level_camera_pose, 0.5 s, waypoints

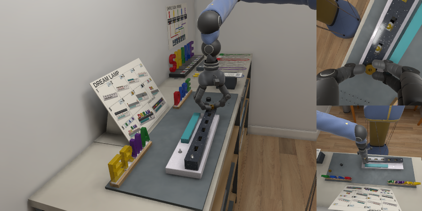R 196 455 1000, 1 100 0, -100 1 -2, 14, tips 0 -20 158, 15 16 159, -15 18 159. Base. Camera 1392, -3 39 92, 100 9 0
R549614500501600500400501498014t500500500i500500500m500500500 B500500500

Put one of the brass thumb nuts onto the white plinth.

R549614501501600500412500453023t500495500i500505500m500505500
